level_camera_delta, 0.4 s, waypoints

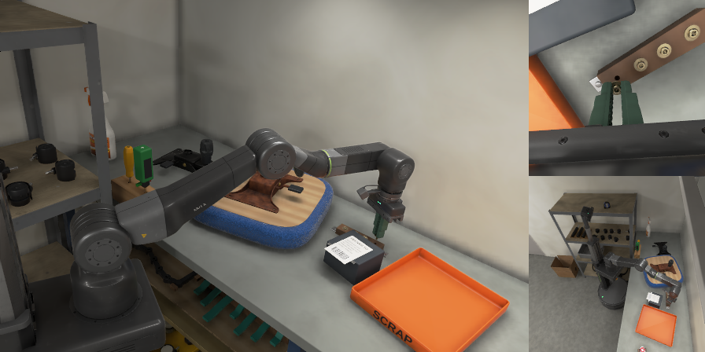R 408 714 1036, 0 100 0, -38 0 93, 9. Base. Camera 1711, 4 47 88, 100 -9 0

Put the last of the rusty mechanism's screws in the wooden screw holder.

R500515500500500500498 B500500500
